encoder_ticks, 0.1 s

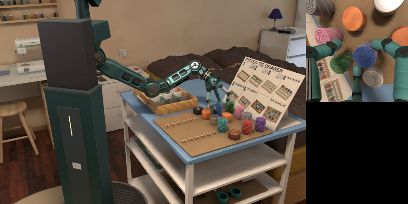R joints 55 49 67 -48 -71 -133, 343 -589 77, -11 -40 -91, 24 88 -42, 67, tips 0 -41 153, 36 21 153, -36 21 152. Torso joints 500. Base. Camera -1150 -758 724, 86 32 -39, 34 -94 -3
2671,2604,2812,1505,1241,540,67,0,-41,153,36,21,153,-36,21,152,500,0,0,2048

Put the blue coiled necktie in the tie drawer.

2670,2605,2809,1499,1242,544,66,0,-41,152,35,21,152,-35,21,152,500,0,0,2048
